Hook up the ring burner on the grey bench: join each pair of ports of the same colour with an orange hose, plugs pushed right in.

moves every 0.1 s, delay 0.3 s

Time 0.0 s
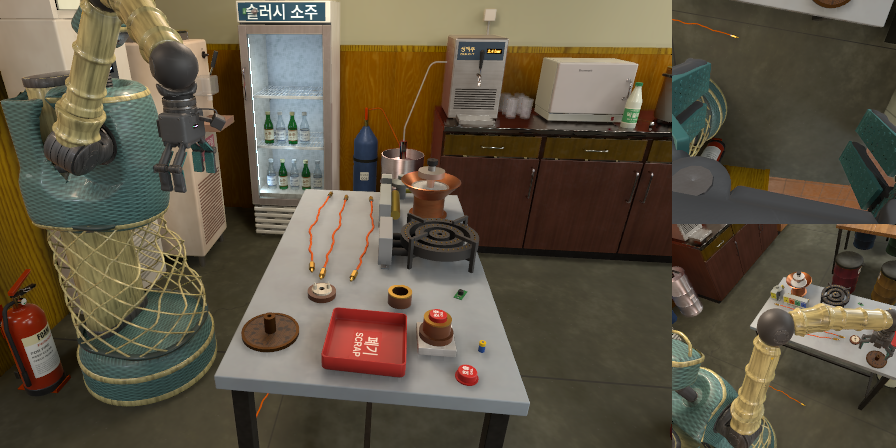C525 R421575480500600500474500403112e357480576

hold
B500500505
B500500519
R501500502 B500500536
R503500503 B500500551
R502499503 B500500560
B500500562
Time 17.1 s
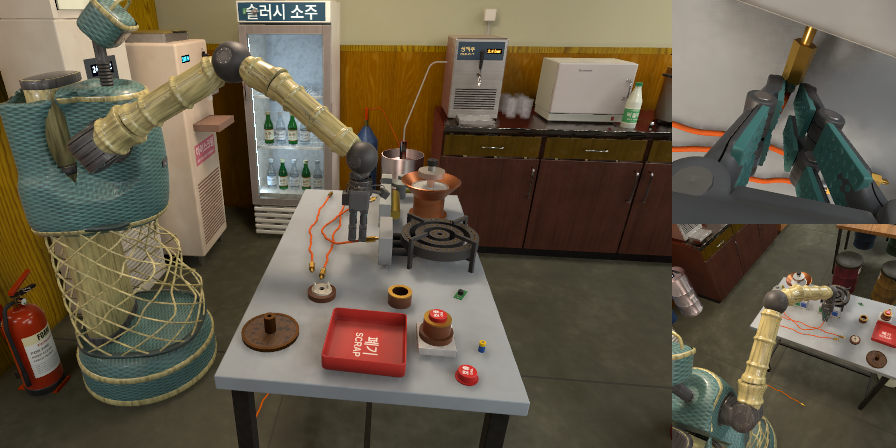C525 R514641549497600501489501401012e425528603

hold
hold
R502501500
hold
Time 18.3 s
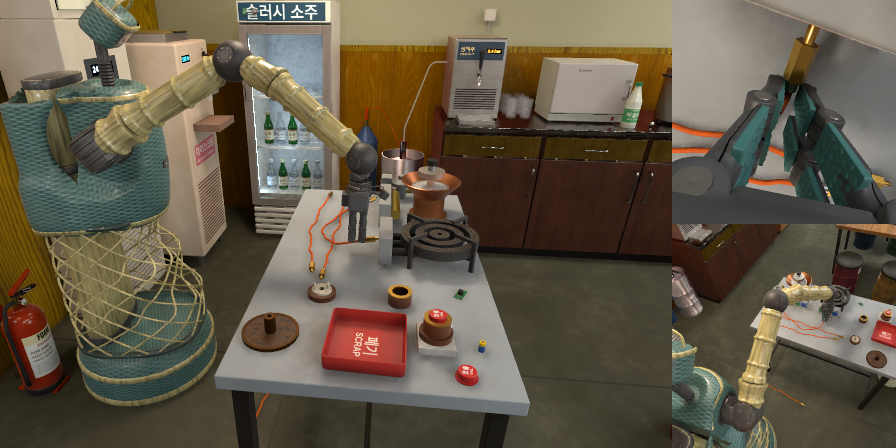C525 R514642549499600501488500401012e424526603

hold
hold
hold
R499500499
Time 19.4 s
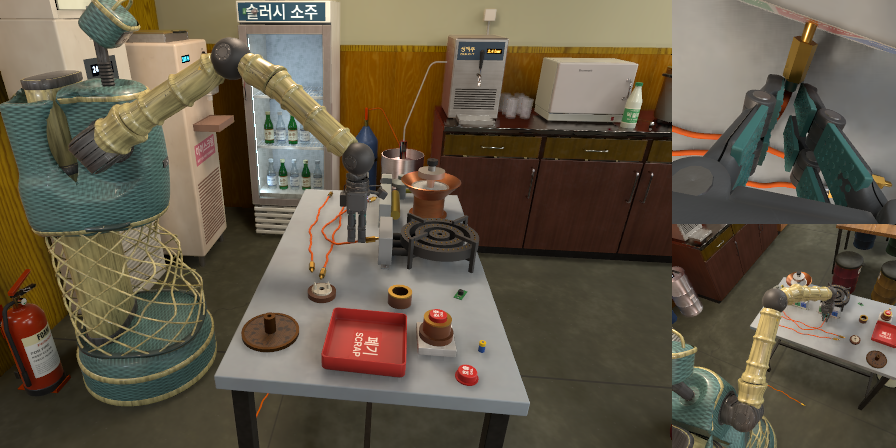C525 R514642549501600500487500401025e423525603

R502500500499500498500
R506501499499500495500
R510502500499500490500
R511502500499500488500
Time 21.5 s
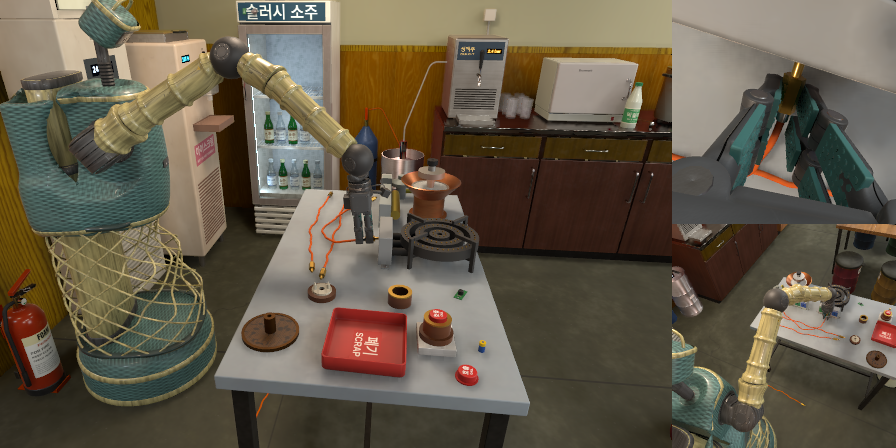C525 R519642548507600499488500401015e424526602

R504500499500500500500
hold
hold
hold
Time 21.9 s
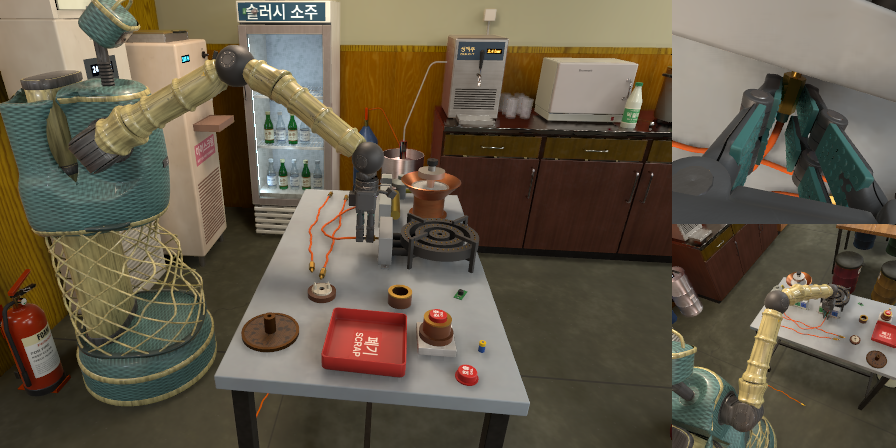C525 R520641548500600500487500401015e426531602

R505500499
R507500498
R508500498500500498500
R508500498
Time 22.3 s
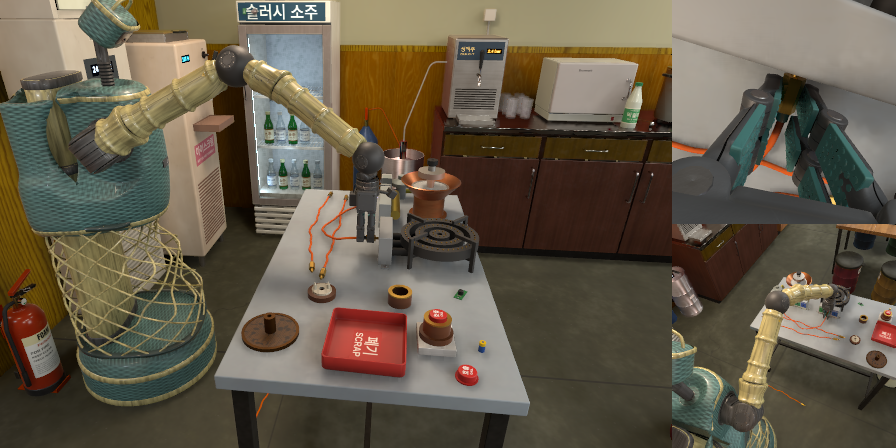C525 R520641548500600500487500401015e426531602

R508500499499501498500
hold
hold
R507500498
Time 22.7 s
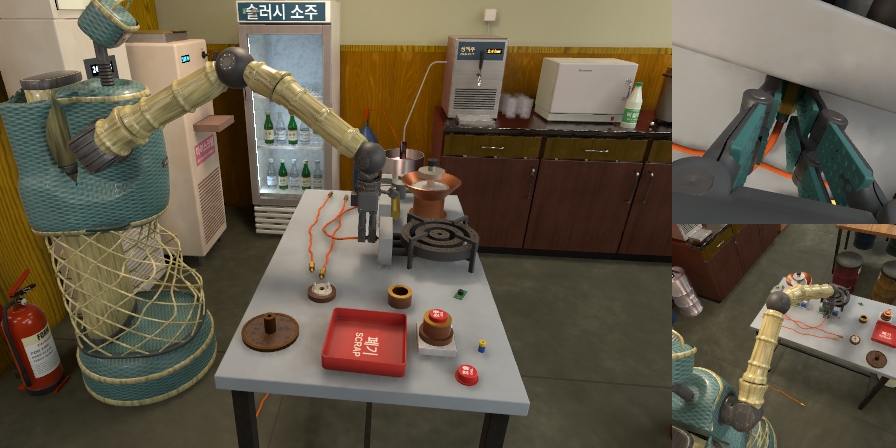C525 R521641548500600501488501401015e427532601

R507500498
R510500498
R512500498
R514500498
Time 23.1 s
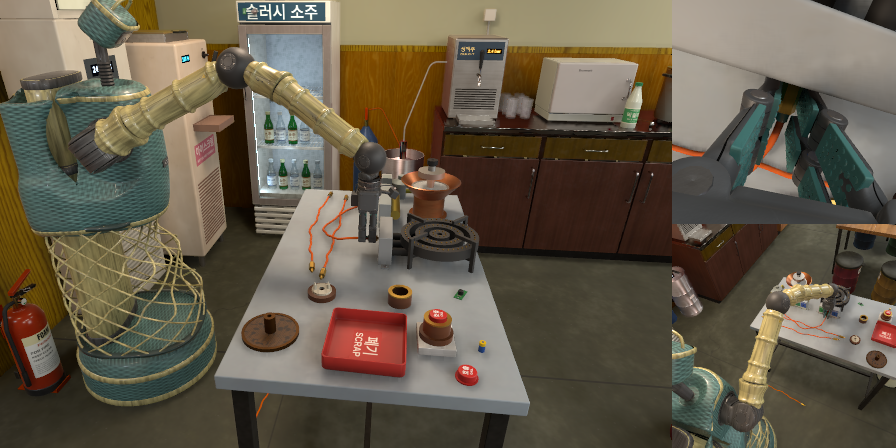C525 R522641548500600500488500401015e427532601

R515500498499501496500
hold
hold
hold
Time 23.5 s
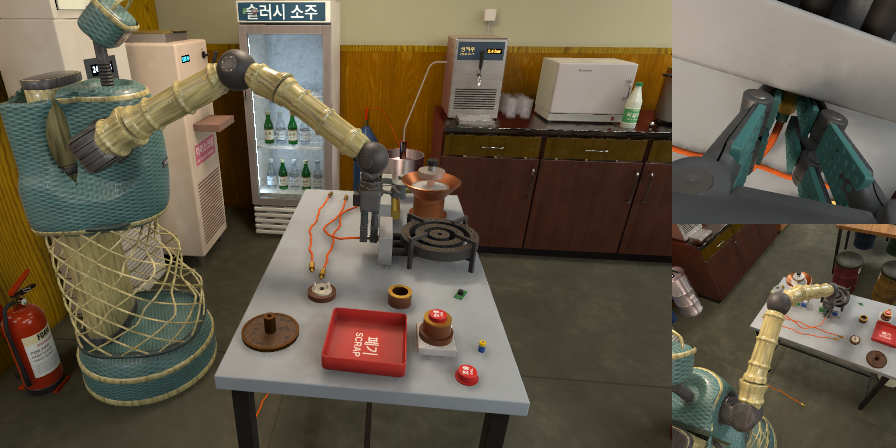C525 R523641548499600501487500401015e428533600

R507500498499500498500
R502500499499500499500
R500500499
R498500500
R498500500500500499500
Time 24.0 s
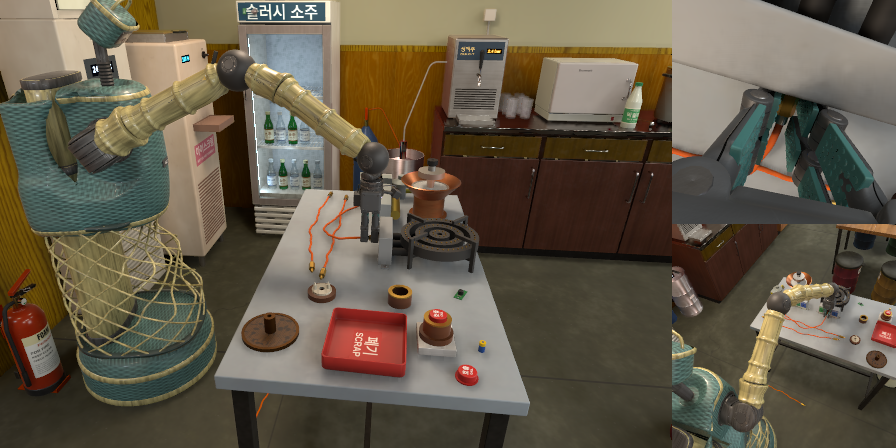C525 R523641548500600500487500401015e428533601

hold
hold
R498500500500500500516
hold
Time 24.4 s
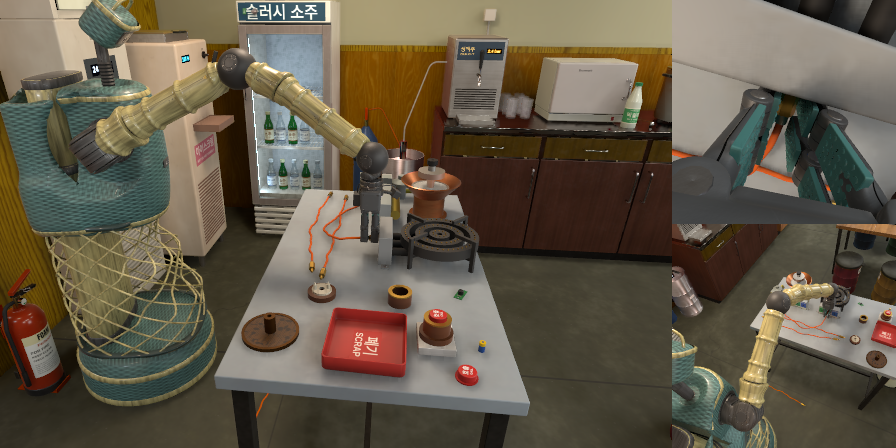C525 R523641548500600500487500401015e427532601

hold
hold
R499496501
R497491501
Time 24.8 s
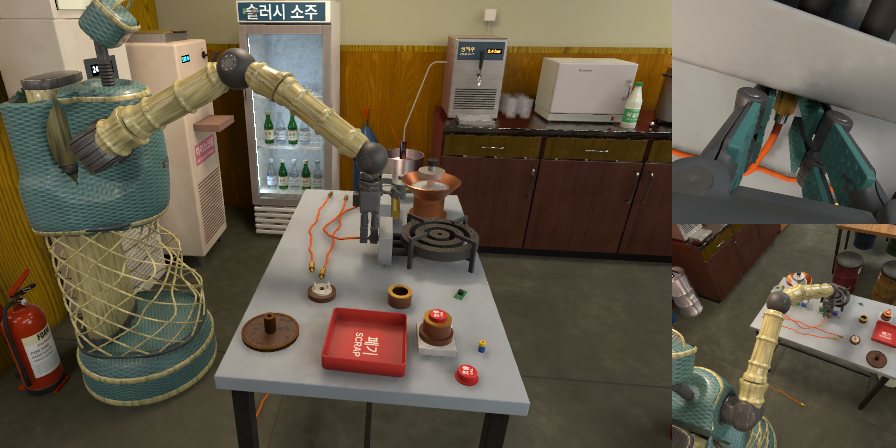C525 R522642548500600500487500401032e427532601

R494481504
R491471510e489480513
R492470523500497500500e487479520
R497479538500492500500e489484524
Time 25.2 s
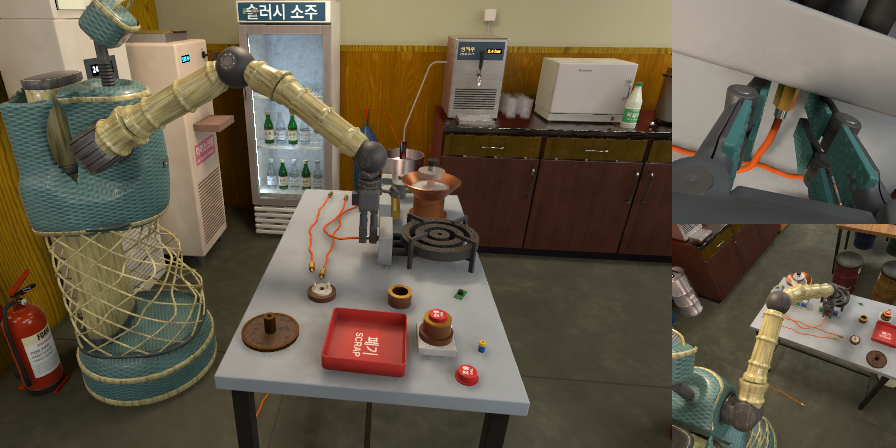C525 R521639548500600500487500401031e425529602

R501490548500488500500
R504496551500486500500
R505499551500484501500
R505500551500483501500
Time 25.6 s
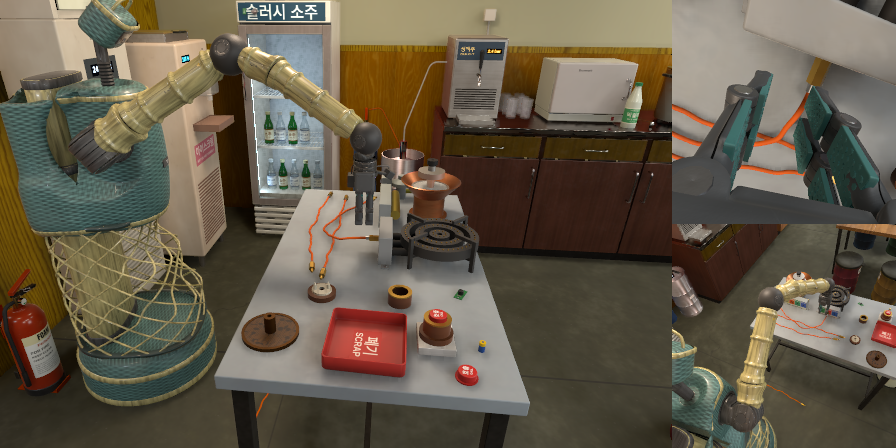C525 R520629560501600500495500400031e421521612

R505500552500484500500e496500523
R505499552500484500500e496501524
R505499552501484500500e496501521
R505500551501484500500e497502519
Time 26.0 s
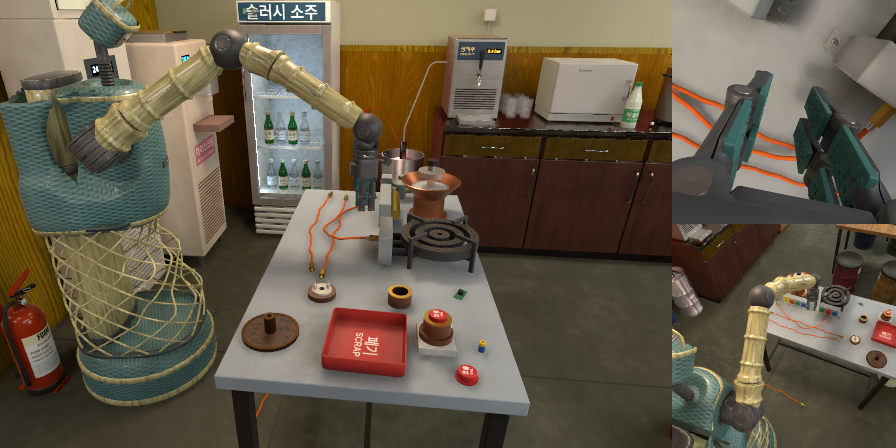C525 R522628583500600500519500402031e419520622

R505500550500483500500e497503519
R505500551500483500500e497504518
R505500552501484500500e498505517
R505500551501484500500e499504510
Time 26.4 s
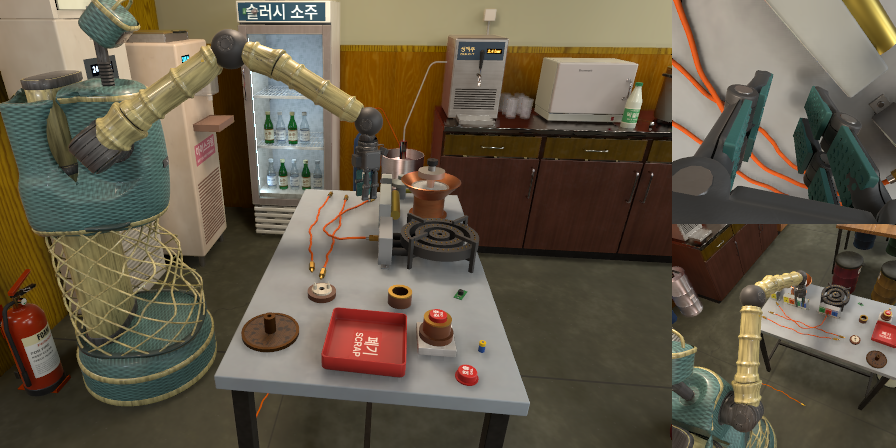C525 R525628605500600500543500410031e418521631

R505504550500485500500e501504504
R504510548500486500500e504509505
R503520540501489500500e507512501
R502530527501494500500e510516499
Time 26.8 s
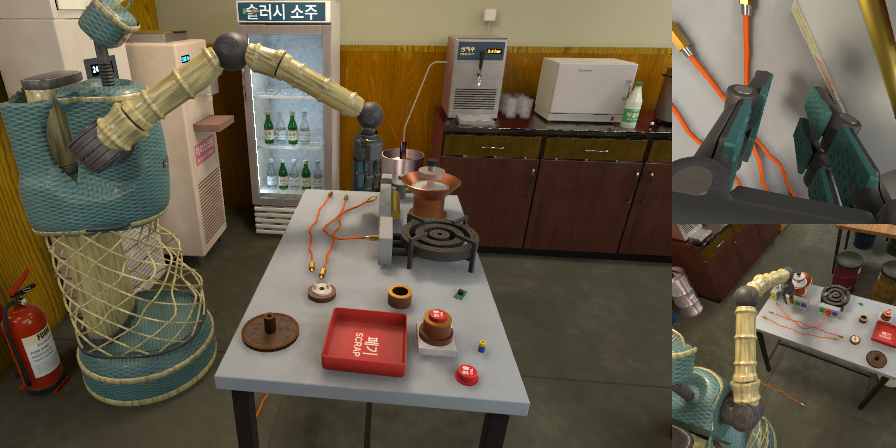C525 R528629628500600500564500423031e418524636

R502530514
R501523507
R500512503
hold
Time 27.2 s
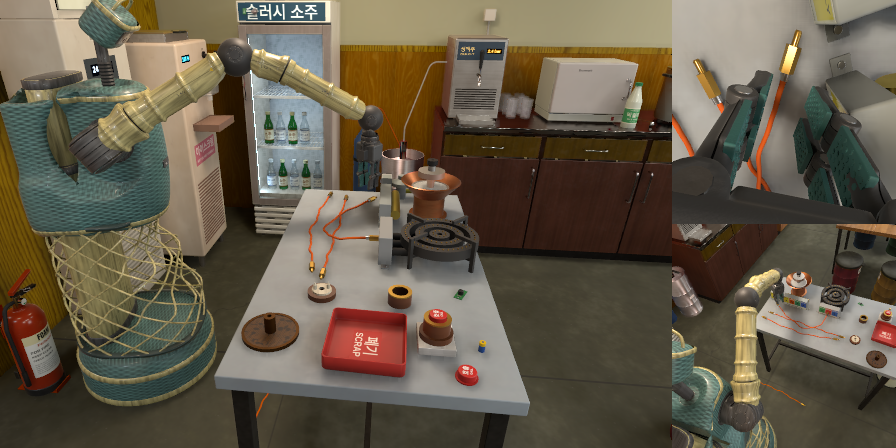C525 R530638643500600500574500432031e421530638

R499501499
hold
hold
R502503501
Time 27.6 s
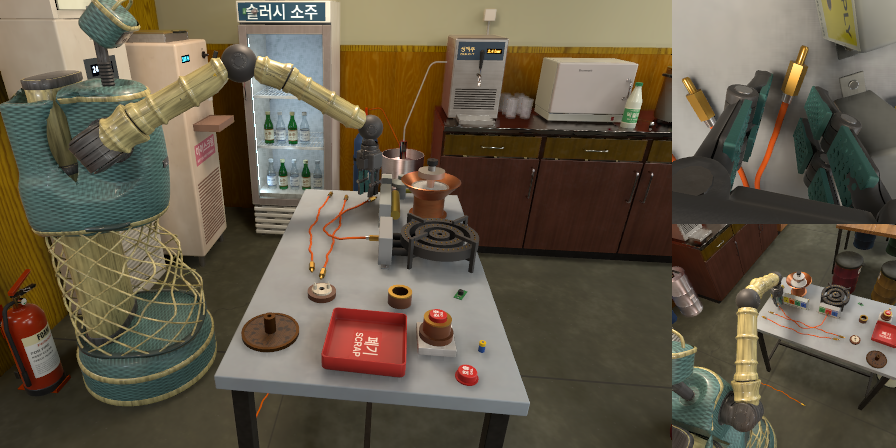C525 R530643644500600500574500432031e422532638

R504509502
R505516502
R504519502500501500500
R501516501
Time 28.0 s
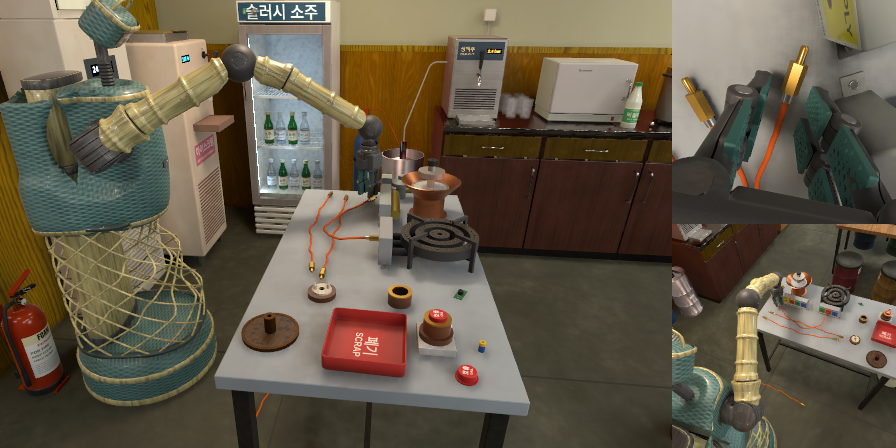C525 R530644645500600500574500432031e423534638

R500511500
R500505500
R500505500500500500469
hold
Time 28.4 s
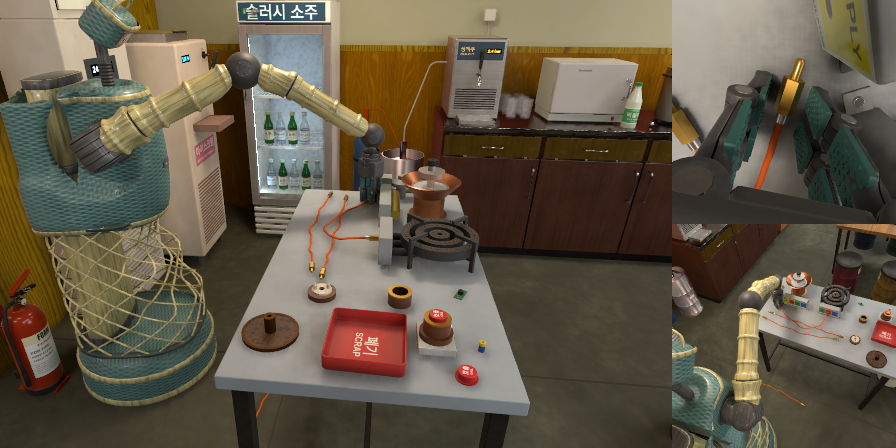C525 R532651645500600500573500432031e425538638

hold
hold
hold
hold
R499505501
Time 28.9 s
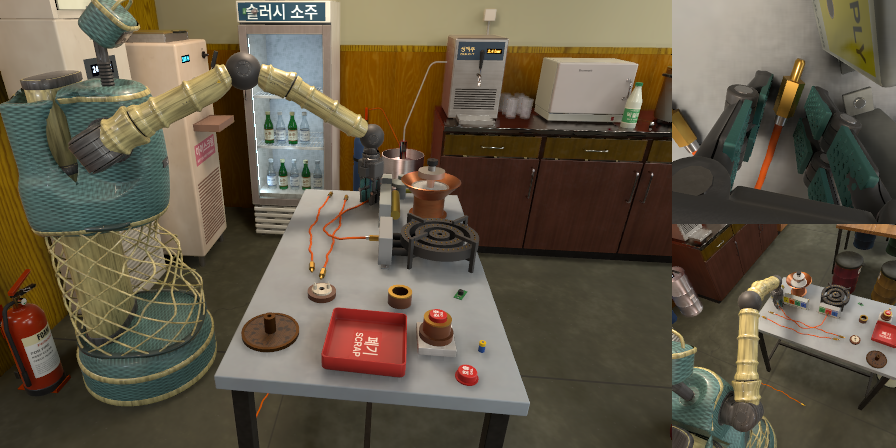C525 R532651645500600500573500432031e425538638

hold
hold
hold
R499499501
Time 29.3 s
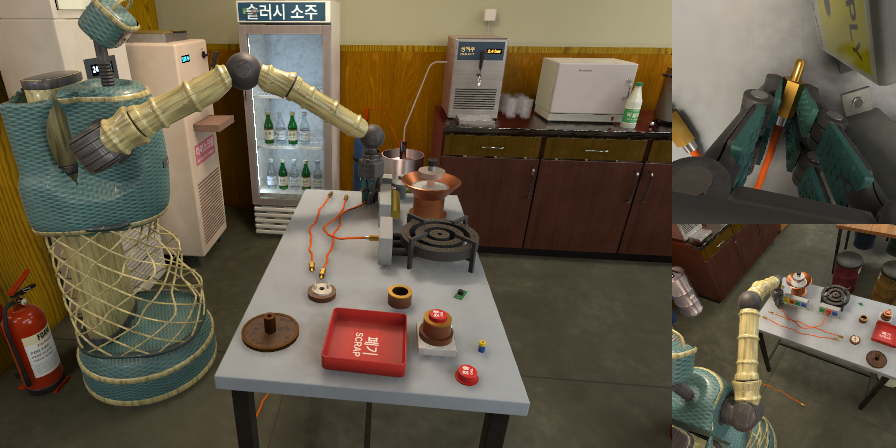C525 R532651645501600500573500432015e425538638

R498491501
R495478500500504500500
R493468500500509500500
R491470501500513500500e488479502
R491476500500516500500e489480499
R491480495500518500500e490482498
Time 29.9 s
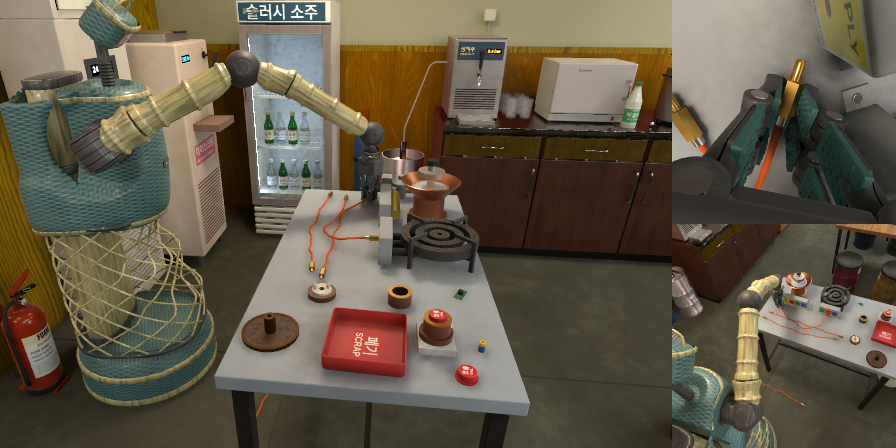C525 R531645645501600500570500428015e422532639

R490482490500519501500e491483494
R490486485500519501500e493483489
R491491481500518500500e494486491
R492495479500518500500
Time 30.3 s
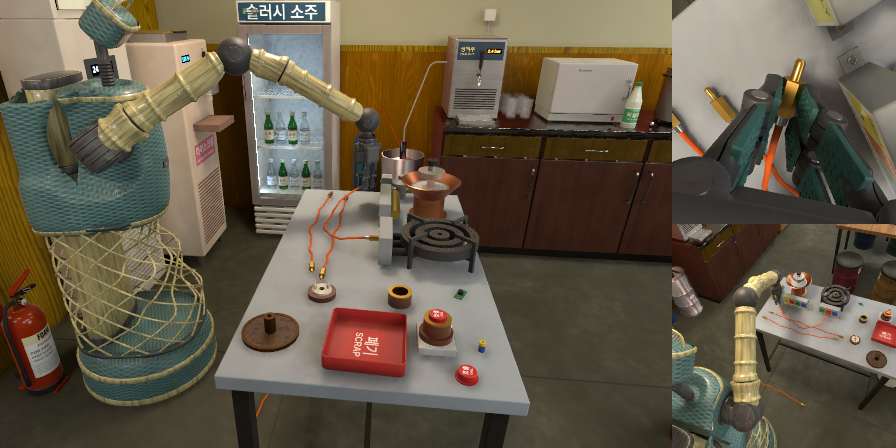C525 R527635644501600500550500413015e417524638

R493497479500518501500
R494499478499518500500
R494501477499518500500
R494502477500518500500
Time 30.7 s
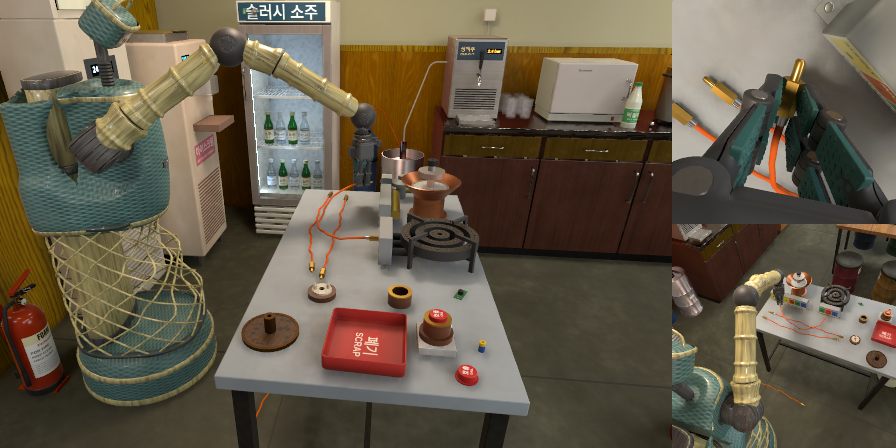C525 R523632637501600501527500404015e415519635

R496505477500517500500
R500515481500512501500
R504523487499507501500
R506521493499503500500
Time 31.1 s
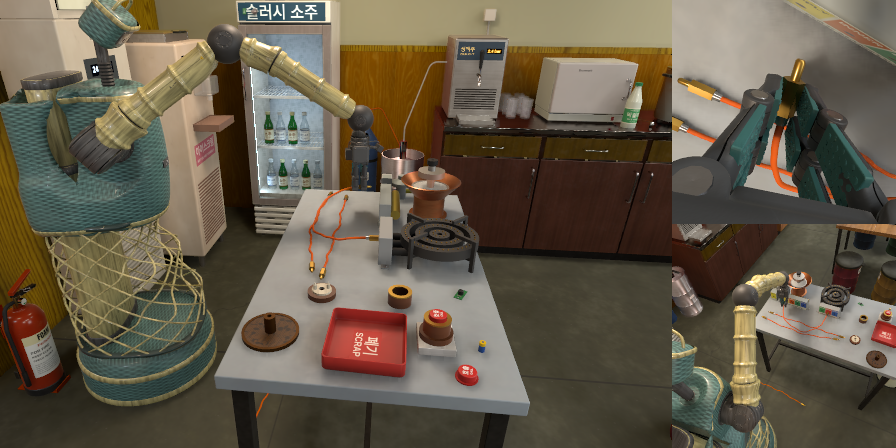C525 R520632627501600500500500400015e414517634

R506513498
R503505500
R501501500
hold
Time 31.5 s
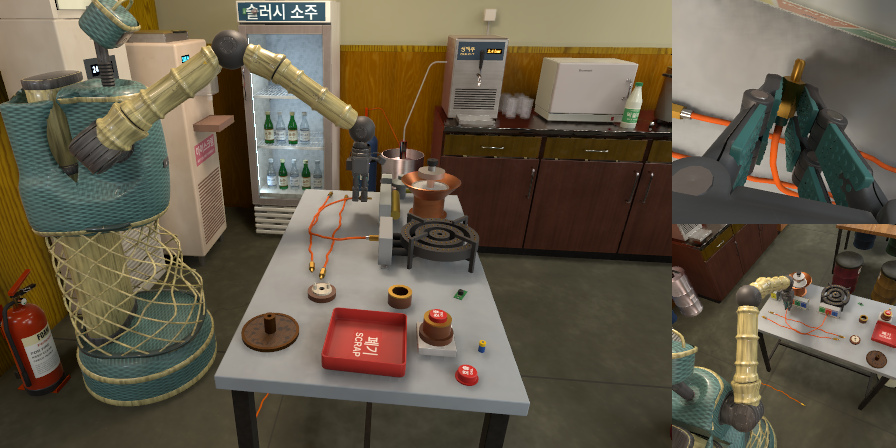C525 R521640621500600500487500401015e417522633

hold
R506499501
R512498502
R512499502
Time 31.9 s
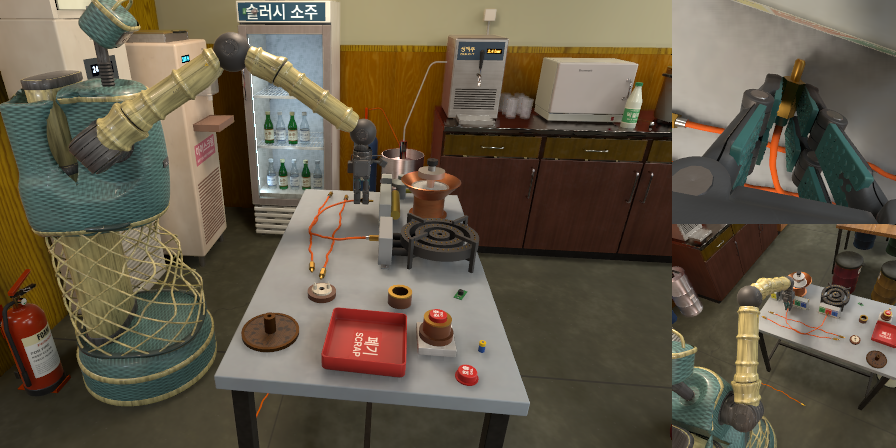C525 R522641620501600500487500401015e418523632

R509500500
R507499499
R508499499
R509500499
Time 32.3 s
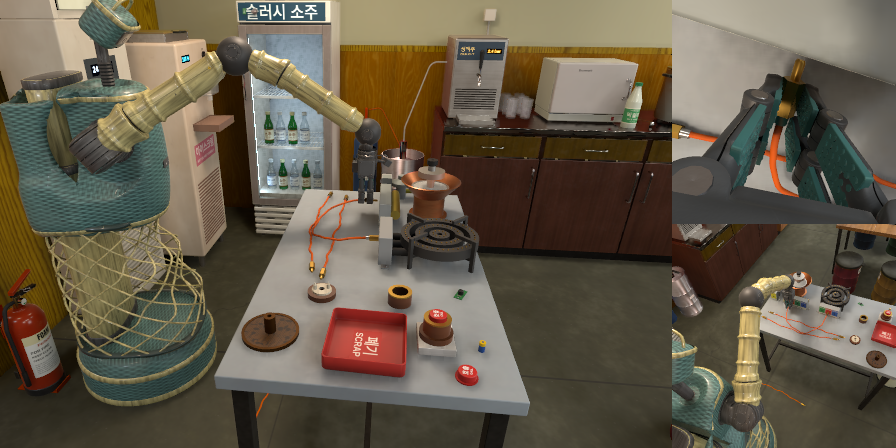C525 R527641621500600500487500401015e421527632

R511499499500500498500
R512499499
R513499499
R514499498500500497500
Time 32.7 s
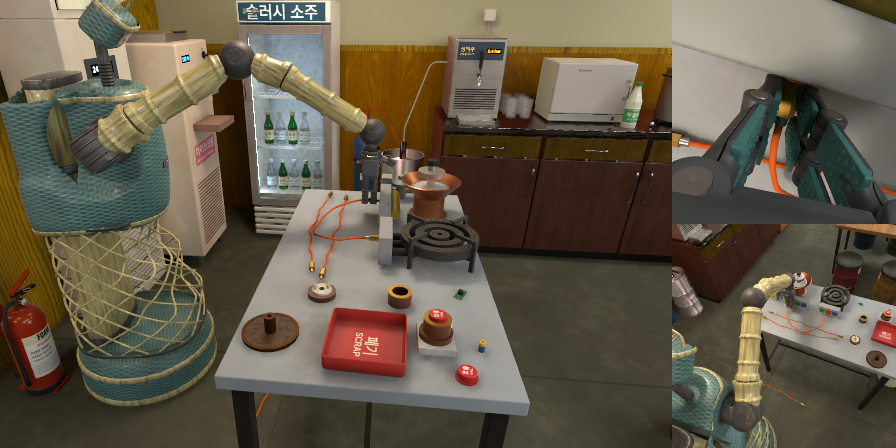C525 R529641620500600500487500401015e422529631

R515499498
hold
hold
hold
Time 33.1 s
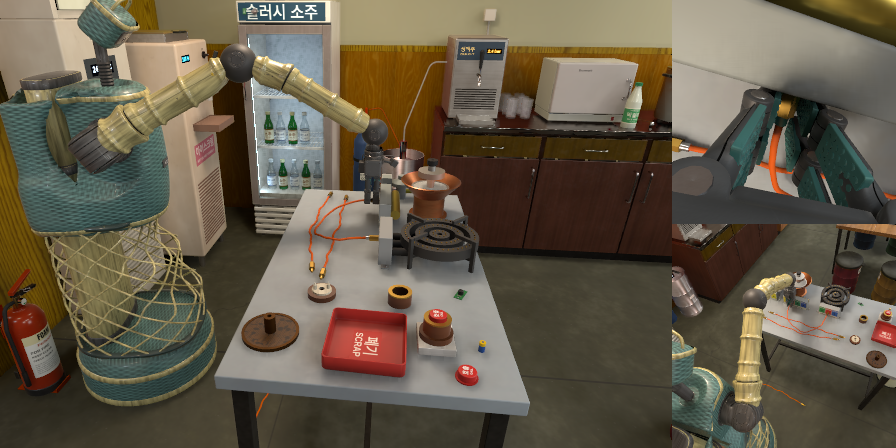C525 R532641620500600500487500401015e424532629

R506498499499500498500
R501498500
R499498500500500499500
R497498500
hold
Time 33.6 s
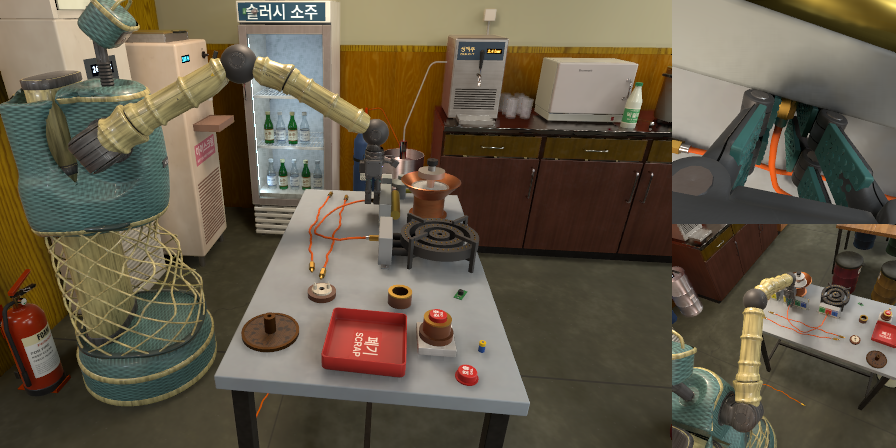C525 R532641620500600500487500401015e424531630

R497498501
hold
hold
R497498501500500500516
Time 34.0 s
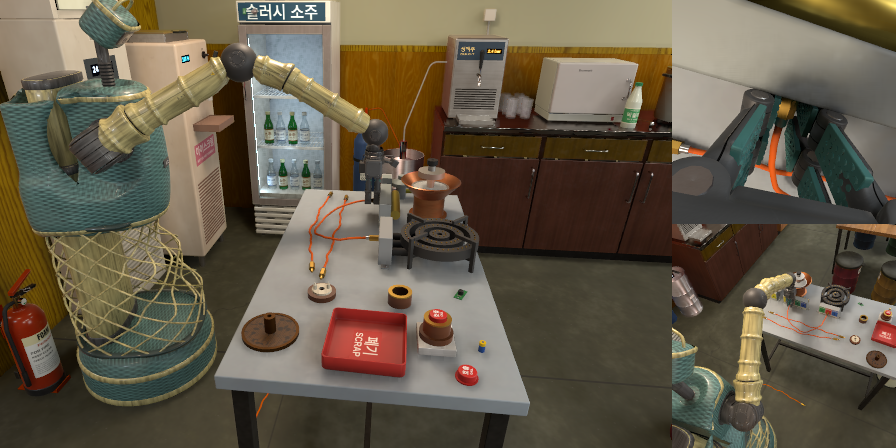C525 R532642620500600500487500401015e424530629

hold
hold
R499499500
R498498500
R496492500e495494506
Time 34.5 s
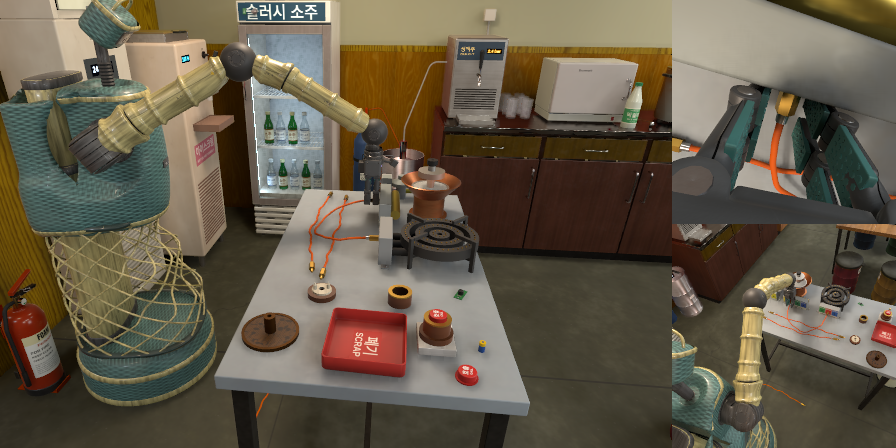C525 R531641620500600500487500401031e423530629

R490484495500501499500e492486504
R484480486500502500500
R481482473500506500500
R482489463500512500500
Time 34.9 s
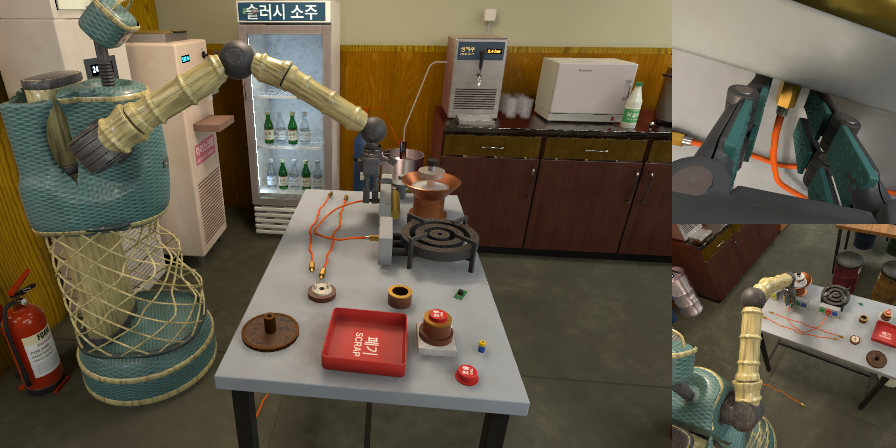C525 R530639620500600500487500401031e422529631

R485496460500516501500
R487500462499518501500
R488500464499518500500
R488499465500518500500
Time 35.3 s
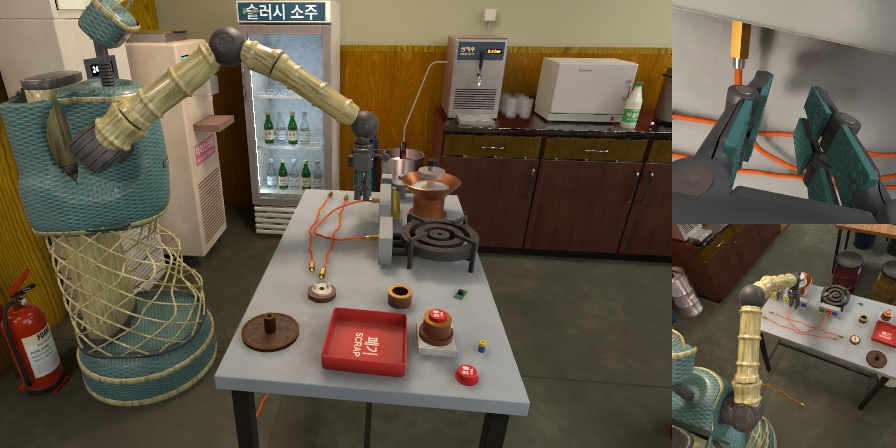C525 R521633605501600500471501404031e416518626

R488499465500518500500
R488500464500518500500
R488500464499518500496e500498495
R488499465499517501500e501500496
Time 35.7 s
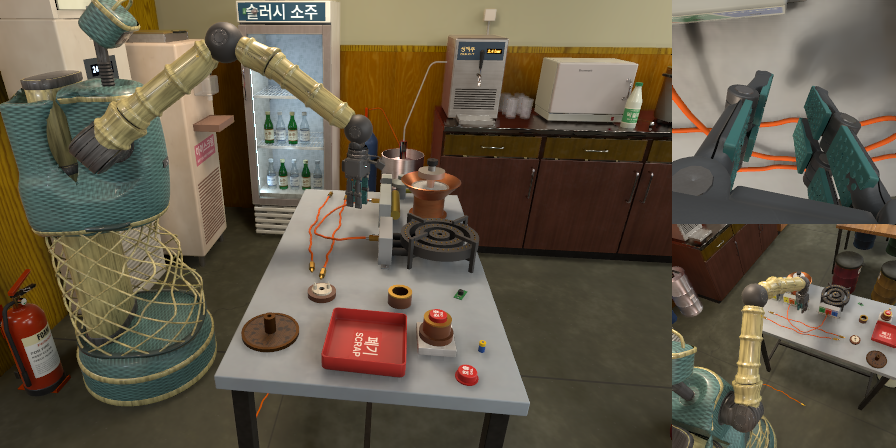C525 R516633592501600500449501414031e415516623

R488499466500517501497e501500493
R488500465500518500500e501499490
R488500464499518500500e501499490
R489499465499518500500e502500490
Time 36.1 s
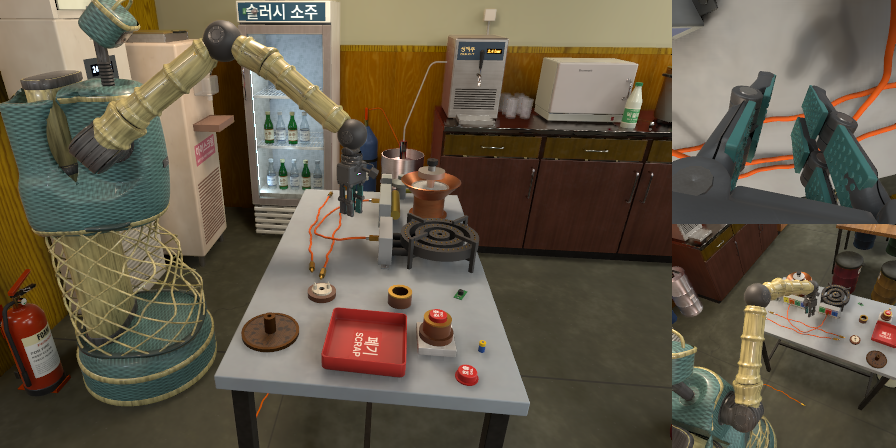C525 R509633574500600500425500434025e415514619

R488500465500518500500e502501490
R488500464500518500500
R488500464500518500500
R488499465500518500500
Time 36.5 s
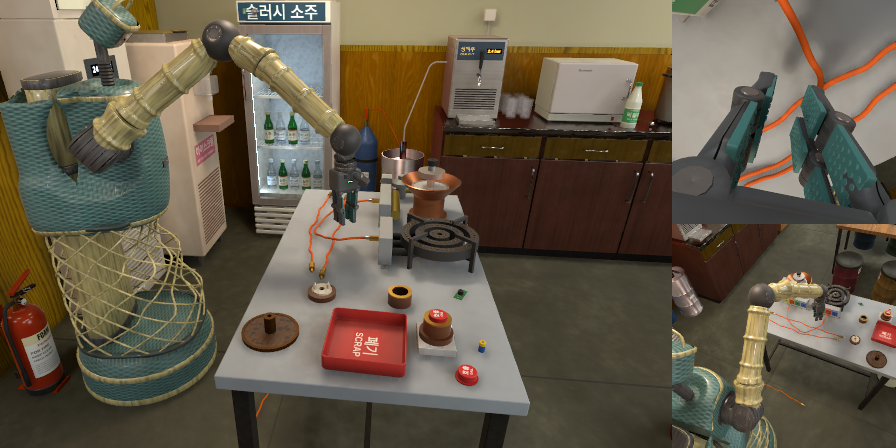C525 R505633560500600500411500454025e415514615

R488500465499518500500
R488500465499518500500
R488501464500518500500
R487503461500517501500
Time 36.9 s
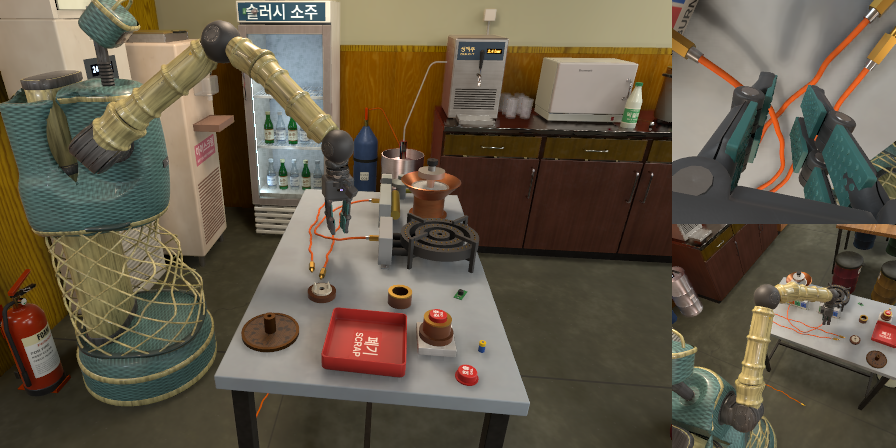C525 R498633543501600500401500483025e416515608

R487510462500514501500e507510484
R489518468499510500500
R492521477499506500500
R495518488
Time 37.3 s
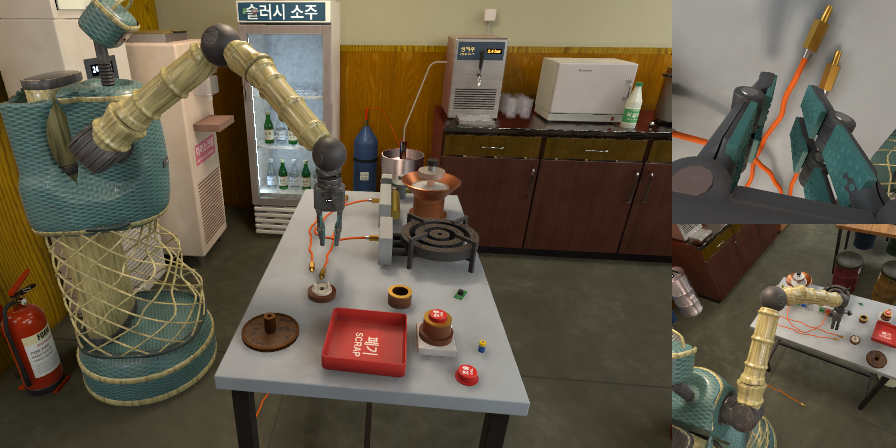C525 R492635526500600500400500508025e418518600

R498511495
hold
hold
hold
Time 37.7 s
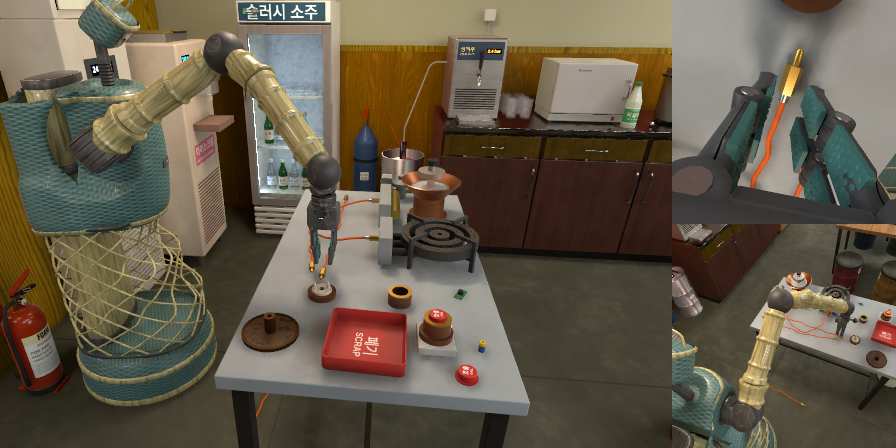C525 R490643519500600500401500514025e421522596

hold
R501504501
R502509501500501500500
R502515500
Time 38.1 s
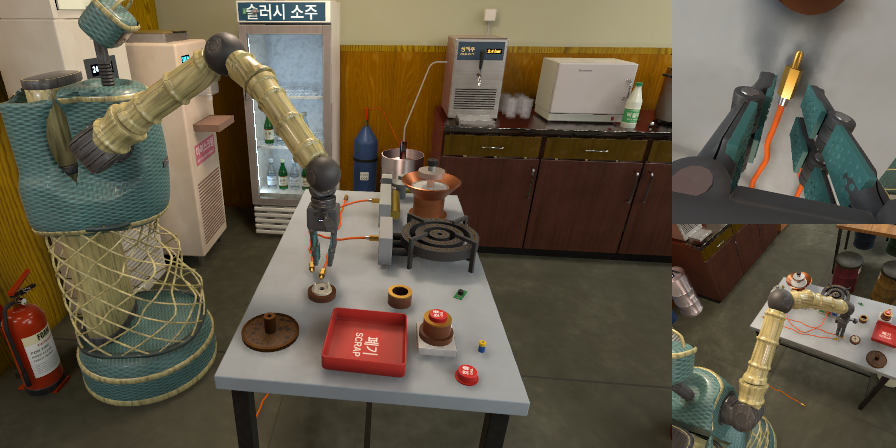C525 R490643519500600499401500514025e421522596

R502518500500501500500
R501516501
R500511501
R500505501
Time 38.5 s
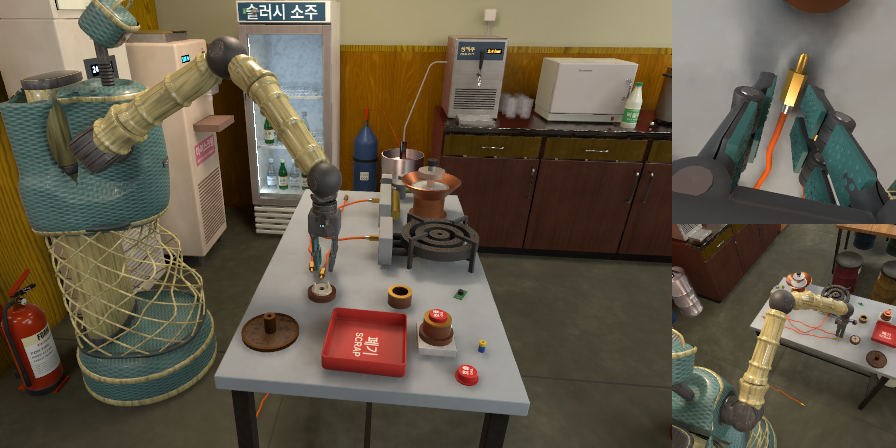C525 R491649519499600499401500515025e423525594

hold
hold
R500502500500500500475
hold
